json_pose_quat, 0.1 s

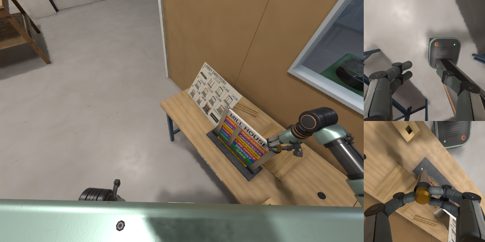R 387 -425 330, 0 0 -100, 11 99 0, 19, tips 0 -22 130, 12 15 130, -12 13 130. L 152 251 241, 0 3 -100, -4 -100 -3, 49, tips 0 34 146, 12 -32 146, -12 -32 146. Base. Camera 121 0 943, 55 1 -83, 2 -100 0
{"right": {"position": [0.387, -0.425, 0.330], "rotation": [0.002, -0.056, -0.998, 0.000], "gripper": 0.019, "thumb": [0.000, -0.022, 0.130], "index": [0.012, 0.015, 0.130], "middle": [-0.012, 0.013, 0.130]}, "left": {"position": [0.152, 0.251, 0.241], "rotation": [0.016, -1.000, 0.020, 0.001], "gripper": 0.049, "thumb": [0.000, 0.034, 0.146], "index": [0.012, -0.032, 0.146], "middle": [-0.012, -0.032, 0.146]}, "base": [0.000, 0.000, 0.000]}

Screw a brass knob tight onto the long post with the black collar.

{"right": {"position": [0.388, -0.426, 0.329], "rotation": [0.002, -0.287, -0.958, -0.001], "gripper": 0.004, "thumb": [0.000, -0.015, 0.126], "index": [0.012, 0.009, 0.128], "middle": [-0.012, 0.009, 0.129]}, "left": {"gripper": 0.050, "index": [0.012, -0.033, 0.147], "middle": [-0.012, -0.033, 0.147]}}
